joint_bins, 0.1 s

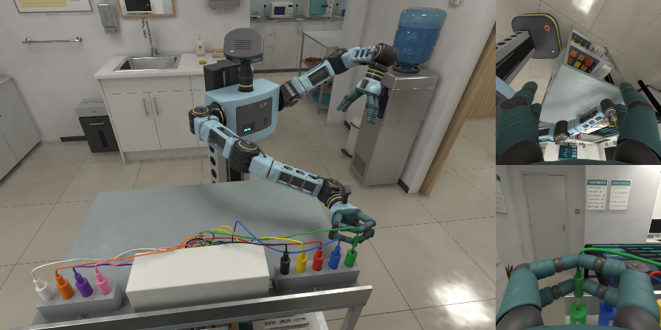R joints 86 3 -106 42 -2 -72 -163, 783 -181 173, 84 -53 11, -53 -85 1, 0, tips 19 -4 109, 19 6 109, -19 11 107, -19 -11 107. L joints 147 52 -124 87 -37 93 31, 452 228 288, -1 -41 -91, 100 -3 0, 112, tips 19 66 131, 19 -66 131, -19 -66 131, -19 66 131. Torso joints 609. Base. Camera 991 -684 734, -66 49 -57, 60 80 -1

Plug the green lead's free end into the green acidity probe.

128 128 128 128 128 128 128 0 128 128 128 128 128 128 128 128 128 128 128 128 128 128 128 128 128 128 128 255 128 128 128 128 128 128 128 128 128 128 128 128 128 128 128 128
